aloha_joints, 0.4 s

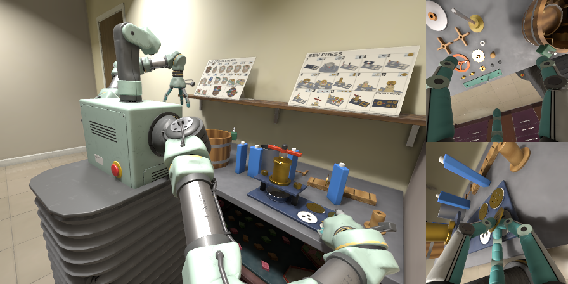R joints 118 137 -117 113 -77 48 -67, 288 -559 835, 88 19 -43, -42 -11 -90, 2, tips 0 -11 148, 6 5 147, -7 5 146. L joints 133 42 -114 80 -106 127 -101, 501 307 1095, 0 0 -100, 0 -100 0, 142, tips 0 82 147, 71 -41 147, -71 -41 147. Torso joints 248. Base. Camera -304 -548 1213, 77 57 -28, 60 -80 4
[2.318, 0.727, -1.993, 1.394, -1.843, 2.212, -1.754, 1.00, 0.000, 0.082, 0.147, 0.071, -0.041, 0.147, -0.071, -0.041, 0.147, 2.065, 2.397, -2.050, 1.971, -1.349, 0.832, -1.177, 0.01, 0.000, -0.011, 0.148, 0.006, 0.005, 0.147, -0.007, 0.005, 0.146, 0.248, 0.000, 0.000, 0.000]

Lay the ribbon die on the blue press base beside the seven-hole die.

[2.318, 0.727, -1.993, 1.394, -1.843, 2.212, -1.754, 1.00, 0.000, 0.082, 0.147, 0.071, -0.041, 0.147, -0.071, -0.041, 0.147, 2.065, 2.397, -2.050, 1.971, -1.349, 0.832, -1.177, 0.11, 0.000, -0.018, 0.146, 0.014, 0.009, 0.146, -0.014, 0.008, 0.146, 0.248, 0.000, 0.000, 0.000]
